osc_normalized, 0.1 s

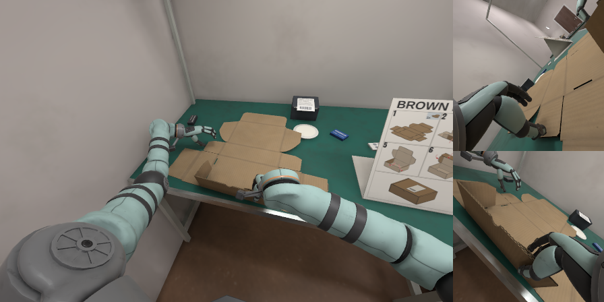R 437 180 822, -16 21 -96, 91 40 -6, 13, tips 11 28 105, 18 61 105, 3 45 105. L 587 479 821, 39 -38 -84, -59 60 -54, 49, tips 13 -8 105, 18 -70 105, 3 -70 105. Base. Head 34 35. Camera 168 50 1311, 56 45 -69, 54 -83 -11

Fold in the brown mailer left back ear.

[-0.003, 0.015, -0.043, 0.000, 0.000, 0.000, 1.00, 0.011, 0.004, -0.003, 0.000, 0.000, 0.000, -0.003, 0.007, 0.005, 0.008, -0.030, 0.023, 0.066, 0.029, -0.023, -0.22, 0.000, 0.000, 0.000, 0.000, 0.000, 0.000, 0.000, 0.000, 0.000, 0.000, 0.000, 0.000, 0.000, 0.000]
